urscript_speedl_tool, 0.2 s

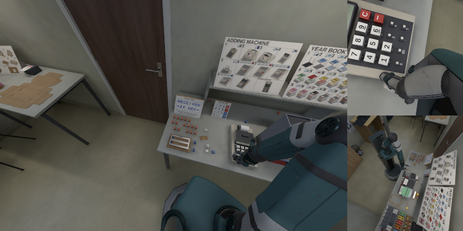R 387 760 227, -37 78 50, 60 62 -51, 0, tips 54 47 116, 21 48 122, 5 37 105. Base. Camera 850, 0 81 59, 100 0 0

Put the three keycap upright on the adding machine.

speedl(in_tool([0.150, 0.184, -0.094, -0.11, -0.29, -0.88]), a=5)
rq_move(255)
set_thumb([0.000, 0.000, 0.000])
set_index([0.000, 0.000, 0.000])
set_middle([0.000, 0.000, 0.000])
set_base([0.000, 0.000, 0.00])
